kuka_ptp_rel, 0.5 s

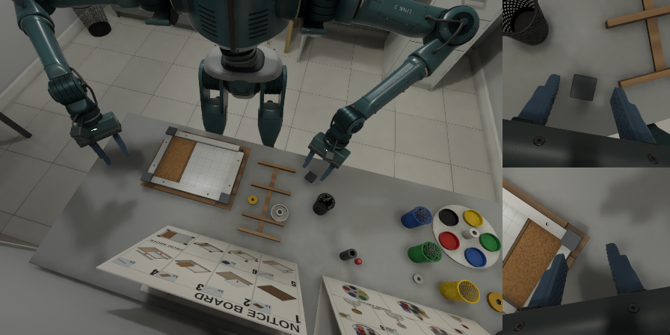R joints 79 84 -96 119 -100 51 2, 417 -327 152, 34 24 -91, 57 -82 0, 46. L joints 88 76 -125 124 -122 40 23, 365 282 68, 29 -22 -93, -60 -80 1, 60. Torso joints 435. Base. Camera 732 98 775, -45 -3 -89, -9 100 1

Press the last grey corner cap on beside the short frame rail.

R: PTP_REL {A1 0.00, A2 0.04, A3 0.01, A4 0.05, A5 -0.01, A6 0.00, A7 0.01}
L: PTP_REL {A1 -5.36, A2 -3.27, A3 -0.12, A4 -3.59, A5 -5.93, A6 -3.98, A7 4.90}
L: GRIP(45.6)
